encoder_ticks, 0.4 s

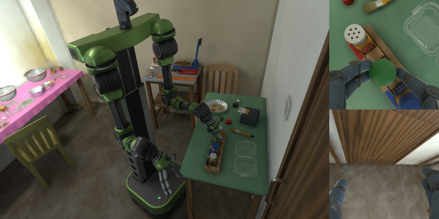R joints 20 0 129 37 -112 51, 524 -300 241, 69 -13 -72, 27 -87 41, 126, tips 0 -75 146, 12 74 147, -12 74 147. L joints -16 -7 117 -13 -71 165, 478 187 111, 9 37 -93, 92 -38 -6, 39, tips 0 28 146, 12 -29 147, -12 -29 147. Torso joints 657. Base. Camera 919 -687 1091, -57 56 -61, 76 64 -11
2275,2051,3516,2468,769,2632,126,0,-75,146,12,74,147,-12,74,147,1867,1964,3383,1898,1246,3920,39,0,28,146,12,-29,147,-12,-29,147,657,0,0,2048

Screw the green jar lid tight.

2275,2051,3515,2467,770,2632,126,0,-75,146,12,74,147,-12,74,147,2037,1918,3424,2371,1145,3216,22,0,16,143,12,-18,144,-12,-20,145,657,0,0,2048
